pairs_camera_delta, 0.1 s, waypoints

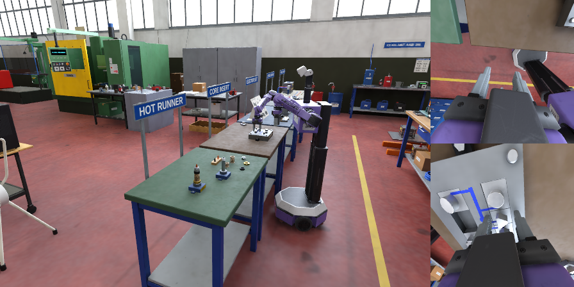R 418 -133 2549, 1 95 32, -91 -13 40, 51. L 512 -161 2116, 0 95 32, 51 -28 81, 50. Base. Camera 763, 0 -95 -32

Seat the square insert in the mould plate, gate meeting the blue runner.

R: position x=-2 y=-29 z=+1 rotation rx=+0.0 ry=-0.5 rz=-0.2 | L: position x=+0 y=+0 z=-1 rotation rx=-0.1 ry=+0.0 rz=+0.1 | base forward=+0 left=+0 turn_left=+0.0
